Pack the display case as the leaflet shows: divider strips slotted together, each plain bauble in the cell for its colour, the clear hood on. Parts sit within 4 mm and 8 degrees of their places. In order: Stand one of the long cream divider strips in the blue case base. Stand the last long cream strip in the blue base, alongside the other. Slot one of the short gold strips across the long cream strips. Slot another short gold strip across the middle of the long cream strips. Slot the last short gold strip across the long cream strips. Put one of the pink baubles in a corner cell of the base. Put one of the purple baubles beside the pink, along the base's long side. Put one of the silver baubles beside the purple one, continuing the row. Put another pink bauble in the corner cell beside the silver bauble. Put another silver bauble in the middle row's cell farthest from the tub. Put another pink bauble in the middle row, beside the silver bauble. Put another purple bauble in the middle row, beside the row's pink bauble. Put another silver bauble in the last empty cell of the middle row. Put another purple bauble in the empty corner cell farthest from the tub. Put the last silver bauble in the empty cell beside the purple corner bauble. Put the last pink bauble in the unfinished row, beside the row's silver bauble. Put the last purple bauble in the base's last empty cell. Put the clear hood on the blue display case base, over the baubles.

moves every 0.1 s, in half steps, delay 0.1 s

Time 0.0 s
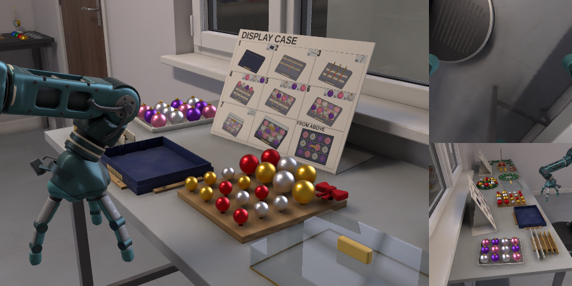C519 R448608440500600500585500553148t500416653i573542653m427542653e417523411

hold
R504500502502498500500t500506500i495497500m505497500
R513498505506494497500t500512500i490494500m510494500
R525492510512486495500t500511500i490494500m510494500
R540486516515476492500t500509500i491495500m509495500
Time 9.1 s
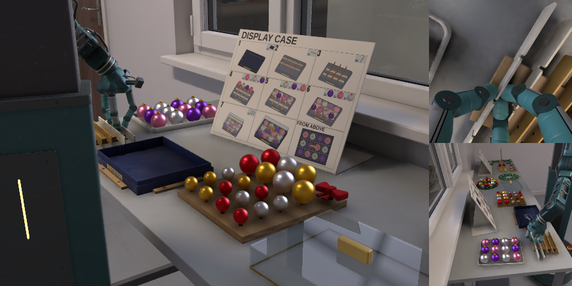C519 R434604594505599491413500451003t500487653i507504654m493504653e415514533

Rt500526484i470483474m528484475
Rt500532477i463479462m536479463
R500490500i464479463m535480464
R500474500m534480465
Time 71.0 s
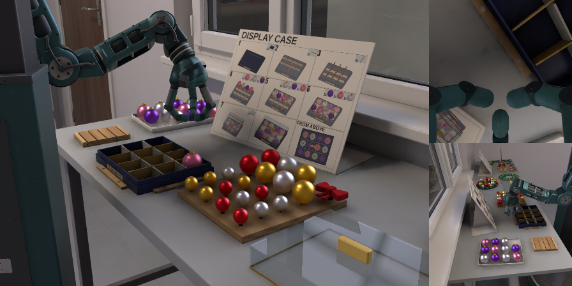C519 R487592568503600499416503555017t500483637i514508636m486508636e415551550

R496500627502500502500
R498500625
R498500623502500504500
R498498621
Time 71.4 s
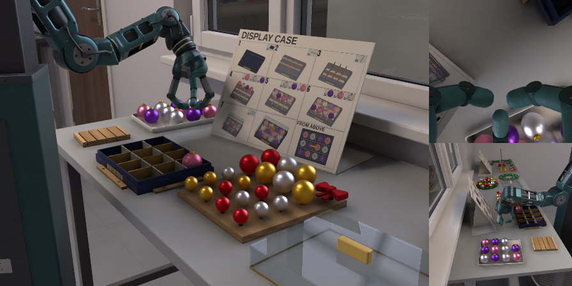C519 R486592596502600499416502555017t500483637i514508636m486508636e422544565

R497498607
R497500587
R500504556
R499506530
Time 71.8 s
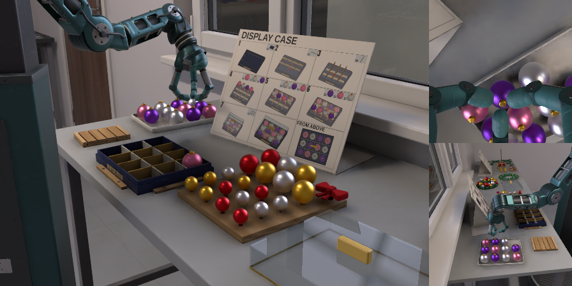C519 R485593617501600499416501555017t500483637i514508636m486508636e427535578

R499506510
hold
hold
R500514500
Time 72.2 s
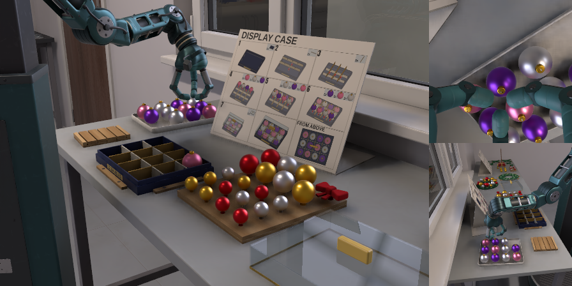C519 R485593620501600500416501555017t500483637i514508636m486508636e427534579

R498528500500500502500
R498532500
R500528500
R500516500
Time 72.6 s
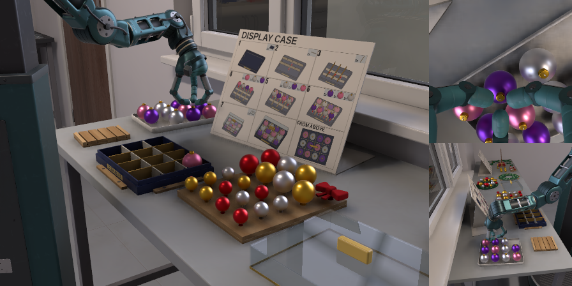C519 R485599620500600500416500555017t500483637i514508636m486508636e428534580

hold
hold
hold
Rt500503500i498499501m502499500
Rt500506500i496498501m504497500
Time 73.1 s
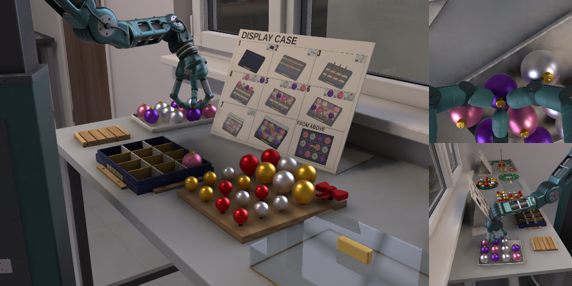C519 R485600620500600500416500555016t500483637i514508636m486508637e428534580

Ri496498500
Rt500505500i495497500m504497500
Rt500505500i495497500m504497500
Rt500505500i499500500m501500500
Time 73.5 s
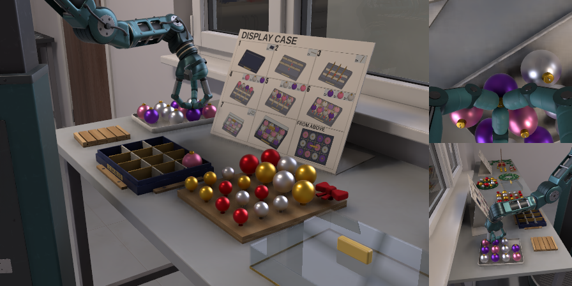C519 R485600620500600500416500555006t500490637i510506637m490506637e428534580

Rt500501498i498499497m503498497
Rt500502496i495497495m505497495
R500500500
R500484500t500502498
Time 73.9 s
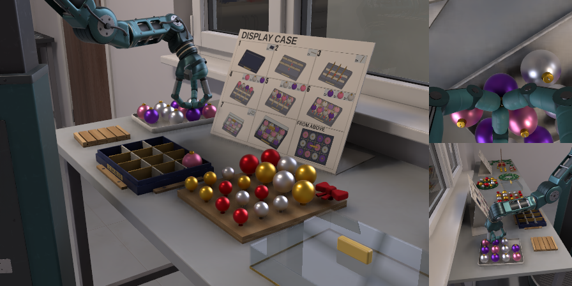C519 R485600620500600500416500555005t500490636i510506637m490506636e428534580

R500464498i494497496m506497496
R499442492t500503498i494497495
R498432480i493496495m507496495
R497446448t500504498
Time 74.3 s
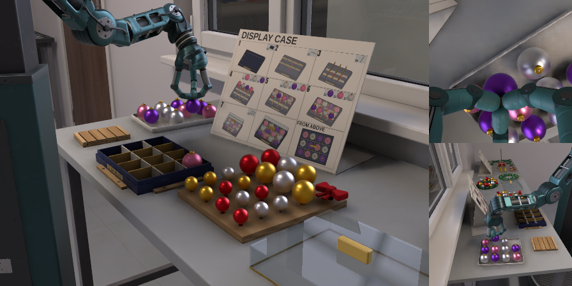C519 R485589618500600500416500555005t500490636i510506636m490506636e427535578

R495468412
R493488386
R492496376
R491500372
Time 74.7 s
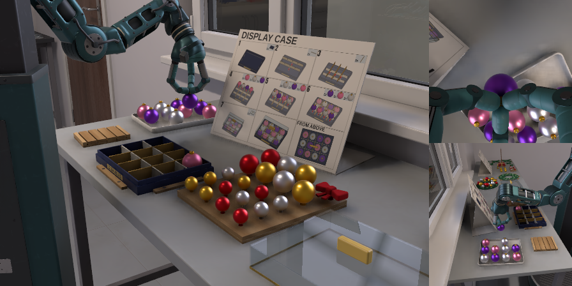C519 R484584596500600501416500555005t500490636i510506636m490506636e421545563

R491502372
R492502374
R493500372
R493500372
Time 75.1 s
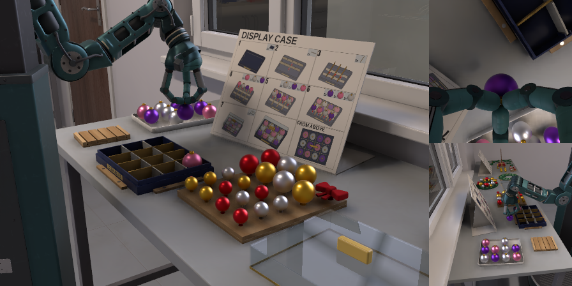C519 R482584568500600501416500555005t500490636i510506636m490506636e414552548

R492500374
R492500380
R493504392498498500500
R494524418
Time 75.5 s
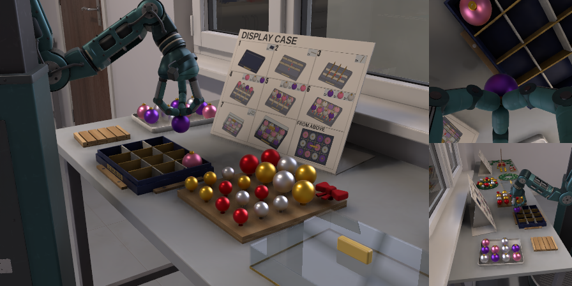C519 R481585541500600500416499554005t500490636i510506636m490506636e408554539

R497544448498500500500
R497550472
R499542490
R498524498
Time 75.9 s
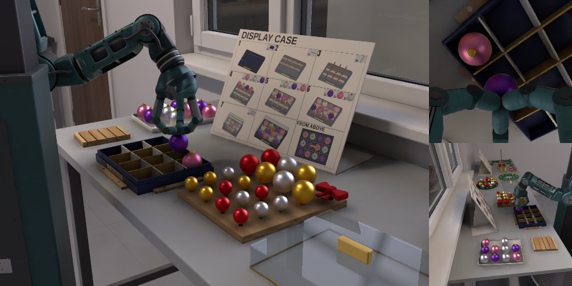C519 R481594534499600500416499554005t500490636i510506636m490506636e403555537

R500508500i492496494
hold
hold
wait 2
R500508500
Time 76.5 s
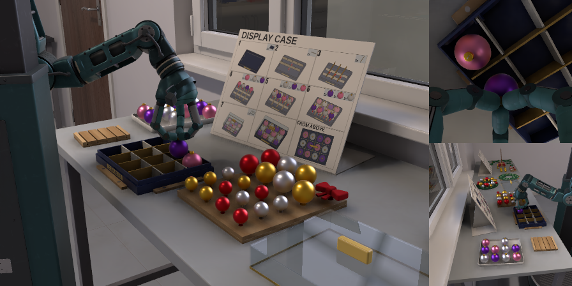C519 R481595534499600500416500554005t500490636i510506636m490506636e403555537

R502518498500500498500
R502522498
R500518500
R500510500
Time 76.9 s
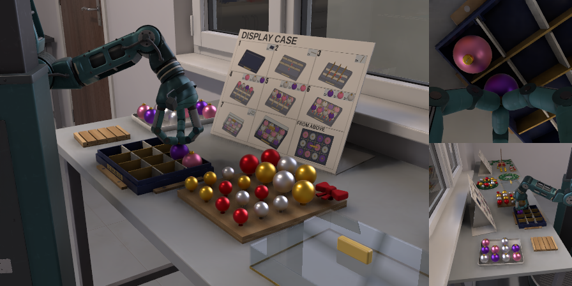C519 R481599534500600500416500554005t500490636i510506636m490506636e402555537

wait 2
Rt500503498i492496494m508497495
Ri494497496m506498496
Rt500501500i498499499m502499499
Rt500499500i501500500m499500500
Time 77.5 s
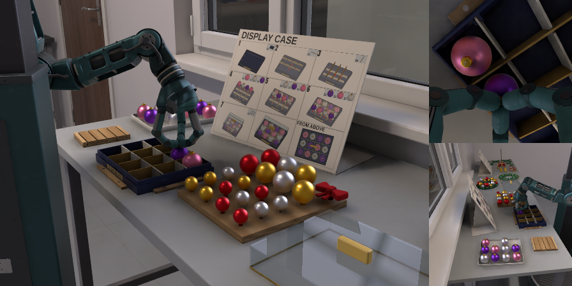C519 R481600534500600499416501554005t500490636i510506636m490506636e402555537

Rt500498500i501501500m499501500
Rt500497500i502501500m498501500
Rt500493500i505503500m495503500
hold
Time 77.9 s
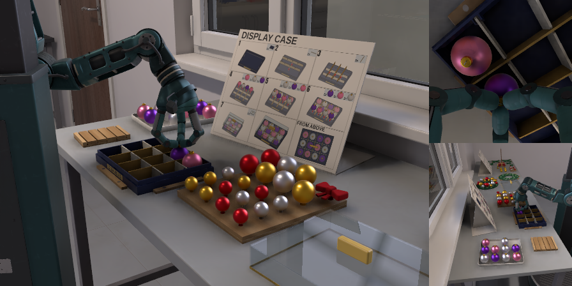C519 R481600534500600499416501554009t500488636i511507636m489506636e402555537

hold
R500484500t500499500
R498468502
R498464518
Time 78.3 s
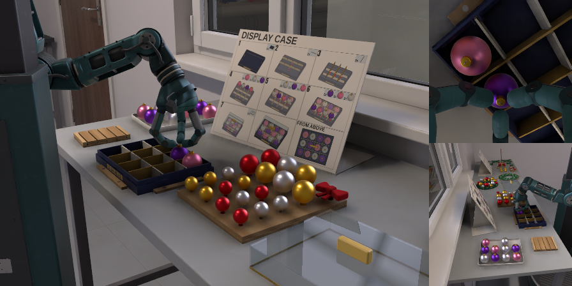C519 R481597534500600500416501554018t500483636i515509636m485509636e402555537

R496470541500498500500
R495482573
R494492599500496500500
R491500613
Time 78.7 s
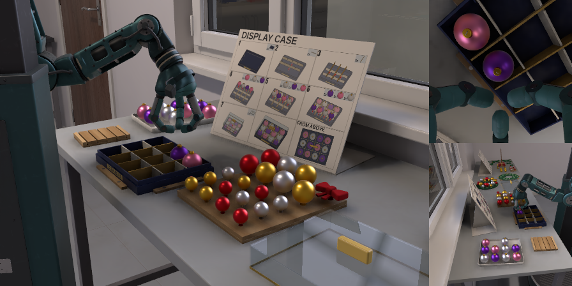C519 R480592545501600499415501553018t500483636i515509636m485509636e404555540

R490502620502496502500
R488500622502496502500
R488500622500496502500
R490500620500496500500
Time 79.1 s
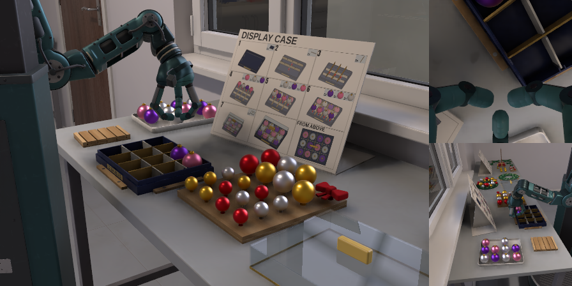C519 R477592571500600499414501551018t500483636i515509636m485509636e409553549

R490500622502496500500
R490500620502496502500
R489500616502496502500
R490498599
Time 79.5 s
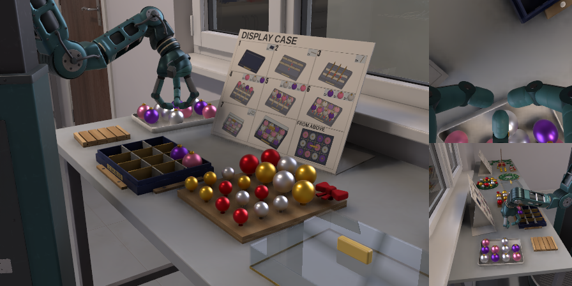C519 R475592597500600499412500548018t500483636i515509636m485509636e415548562

R492500579502498500500
R495504551
R499508526
R499506510
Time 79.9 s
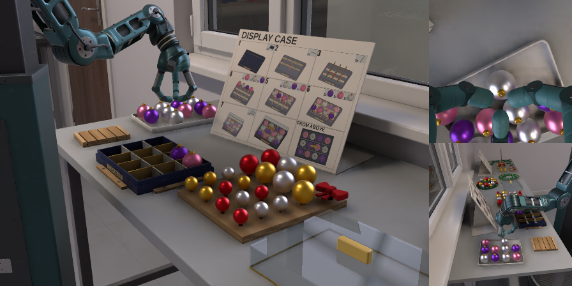C519 R473593612500600500412500547018t500483636i515509636m485509636e417544570

R500502502500498500500
R500500500
hold
R500502500
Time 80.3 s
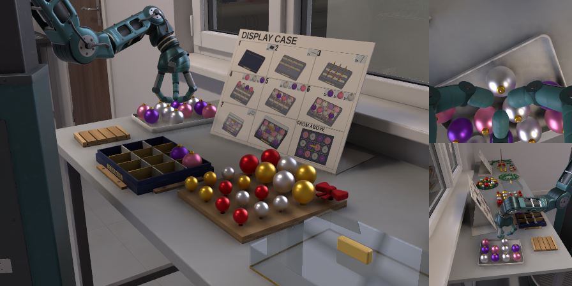C519 R473593613500600499411500546018t500483636i515509636m485509636e417544570

R500514498
R500526498
R500530498
R500528500
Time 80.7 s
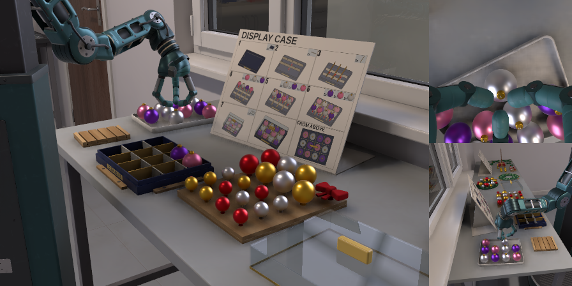C519 R473598613500600499411500546018t500483636i515509636m485509636e417544570

R500516500
hold
hold
Rt500503500i498499500m502499500
Rt500505500i496497500m504498500
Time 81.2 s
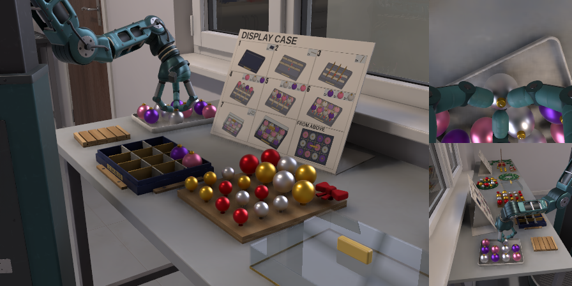C519 R473600613500600500411500546017t500483636i515509636m485509636e417544570

Rt500505500
Rt500504500i496497500m504498500
Rt500504500i496497500m504498500
Rt500504500i496497500m504498500
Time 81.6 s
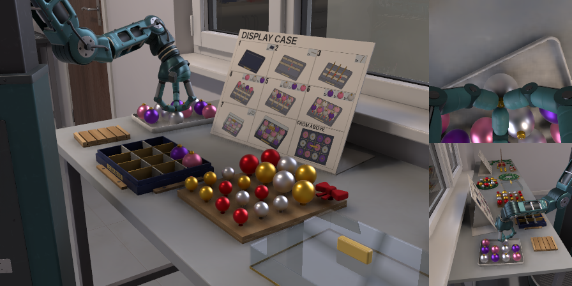C519 R473600613500600500411500546006t500489636i510506637m489506637e416544570

Rt500500499i499500500m501500500
R498502500t500501498i497498497m503498497
R500500500t500502497i495497495m505497495
R500486500m504497496
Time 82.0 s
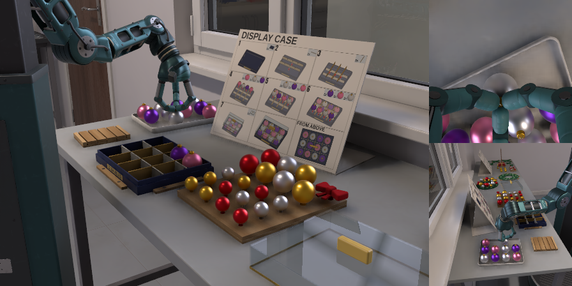C519 R473600613500600500411500546005t500489636i509505637m490506636e416545569

R500466500
R500444496t500504498m505497497
R500434484i495497496m505497496
R499446454t500505497i494496495m506496495
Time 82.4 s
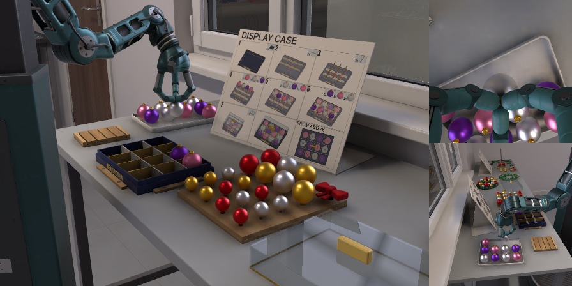C519 R473589611500600500411500546005t500489636i509505636m490506636e417545569

R498466422
R498484396
R498496382
R498500378
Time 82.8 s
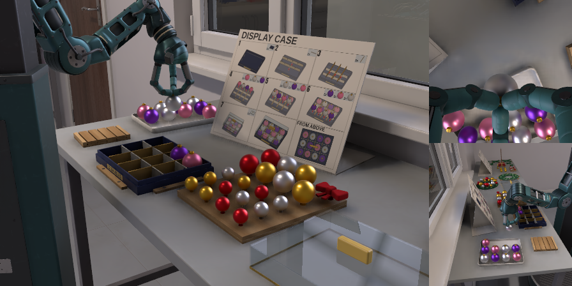C519 R473585591500600500411500546005t500489636i509505636m490506636e412550557

R498500380
R498500380
R498500380
R499502388496500500500
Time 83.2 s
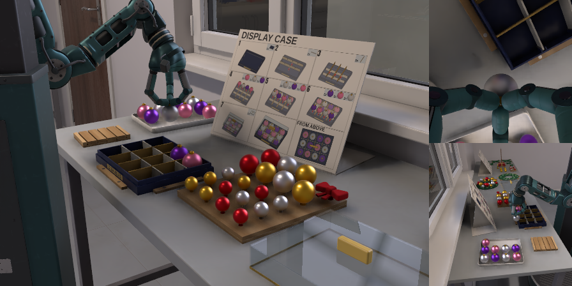C519 R473584564500600500411500546005t500489636i509505636m490506636e404554544

R498506400
R498526424
R499546450
R500550476
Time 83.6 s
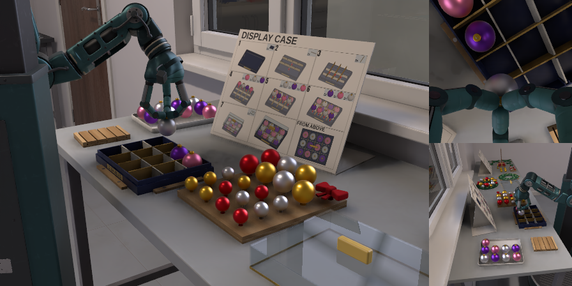C519 R473590547500600499411500546005t500489636i509505636m490506636e398555538

R499540494
R500522500
hold
hold
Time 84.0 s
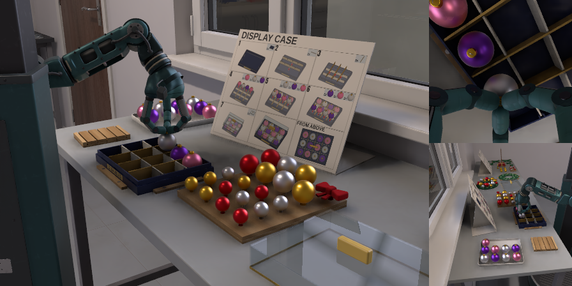C519 R473595546500600498411501546005t500489636i509505636m490506636e396556538

hold
R500508500497500494500
R500518500495500490500
R498522500
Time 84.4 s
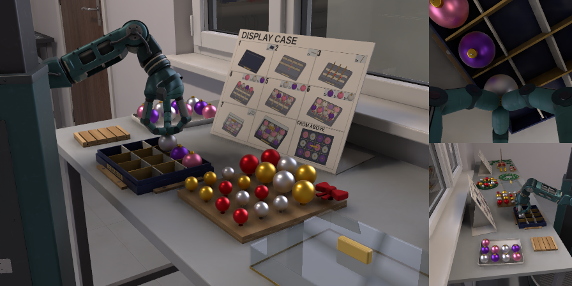C519 R473597546503600496411505546005t500489636i509505636m491505635e394556537

R498518500498500496500i494496495m505496496
R500512500
hold
hold
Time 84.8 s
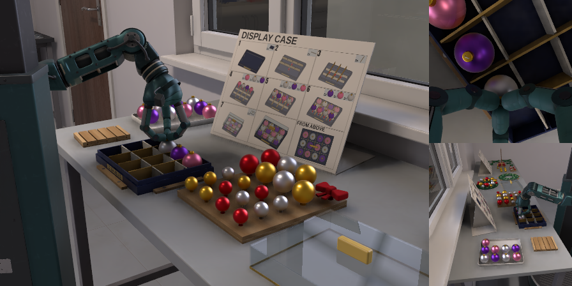C519 R473600546505600495412507546004t500489636i509505636m491505635e393556537

Rt500505496i494496495m505496497
Rt500504497i496497497m503497498
Rt500501499i498499499m501499499
Rt500499500i501500500m499500500
Rt500498500i501501500m499501500
Rt500497500i502501500m498501500
Rt500494500i505503500m495503500
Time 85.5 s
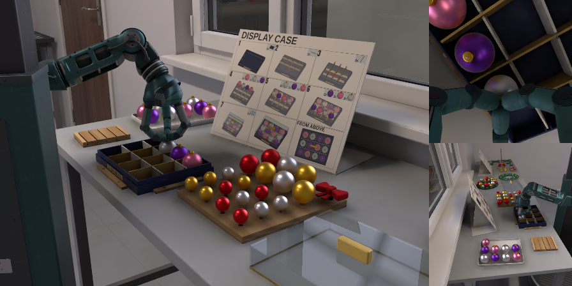C519 R473600546505600496412507546006t500488636i510506636m490506635e393556537

Rm496503501
hold
R500496500
R500482500
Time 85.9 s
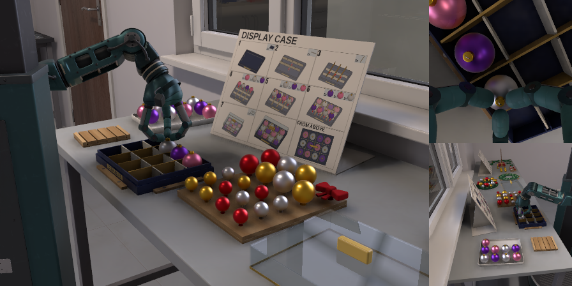C519 R473600546505600495412507546016t500483636i514508636m486508636e393556537

R498466504
R494464523500498502500
R487472548500496502500
R476484581500492502500
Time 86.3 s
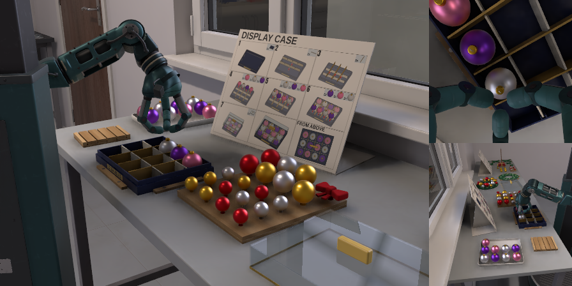C519 R472593549505600496411506545017t500483636i515508636m486508636e394556538

R468494608502490502500
R466500620502490504500
R464500624502490504500
R464500626502488504500
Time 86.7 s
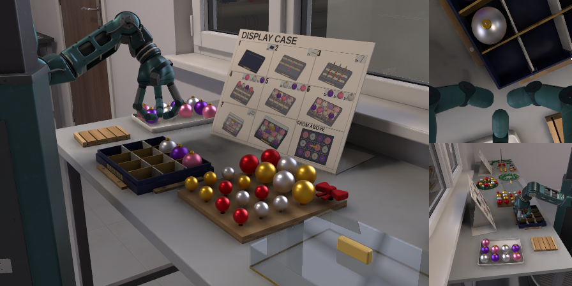C519 R465592572504600496408505539017t500483636i515508636m486508636e398555543

R464500626502488504500
R464500626502490504500
R464500626504490504500
R464500624504488504500
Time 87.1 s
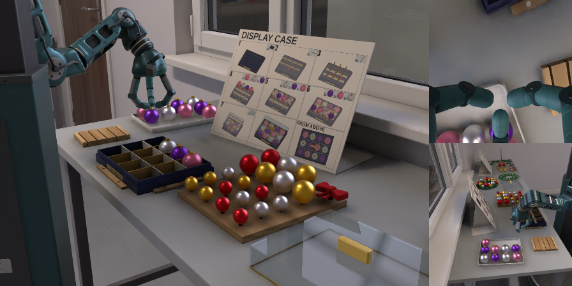C519 R456592600502600497405503531017t500483636i515508636m486508636e403552556

R464500622504488502500
R468500608502490502500
R474500587502492502500
R484504558
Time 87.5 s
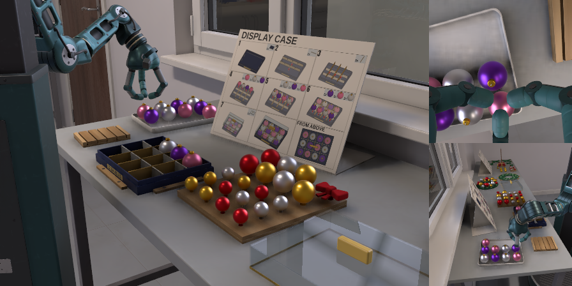C519 R449592624501600499403501523017t500483636i515508636m486508636e405547571

R491508531502498502500
R497506512
hold
hold
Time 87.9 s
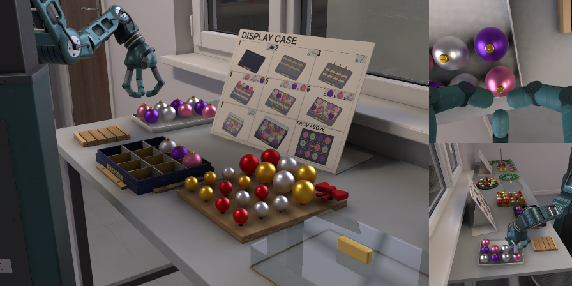C519 R447593631500600500402500522017t500483636i515508636m486508636e405545574

R500514500
R500528500
R500532500
R500528500
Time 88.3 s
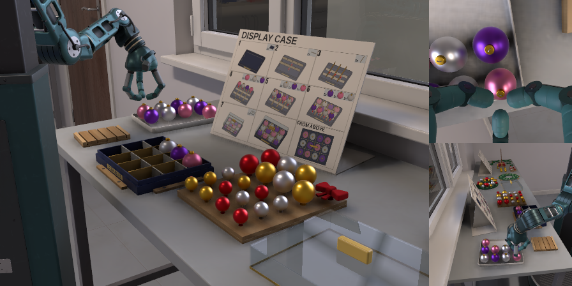C519 R447597631500600500402500522017t500483636i515508636m486508636e405546574

R500516500
hold
hold
Rt500503500i498499500m502499500
Rt500505500i496498500m504498500
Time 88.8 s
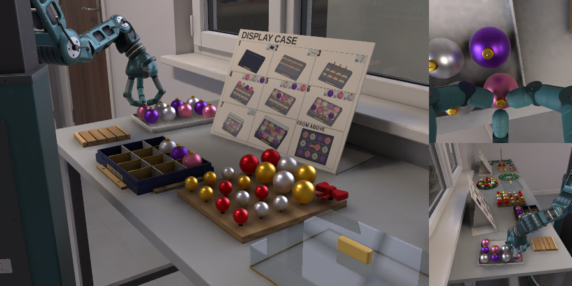C519 R447600631500600500402500522016t500483636i514508636m486508636e405546573

Rt500505500
Rt500504500i496498500m504498500
Rt500504500i496498500m504498500
Rt500504500i496498500m504498500
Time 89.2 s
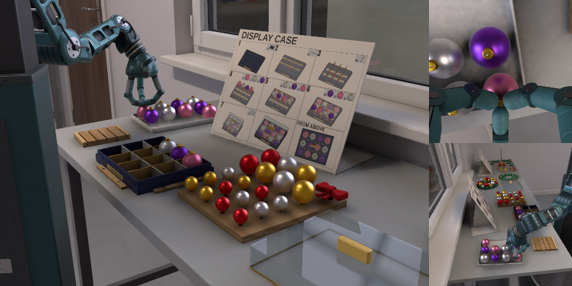C519 R447600631500600500402500522006t500489636i510506637m490506637e405546573

Rt500500499i499499499m501499499
Rt500502498i496498497m504498497
R500500500i496497496m505497496
R500484500m504498496
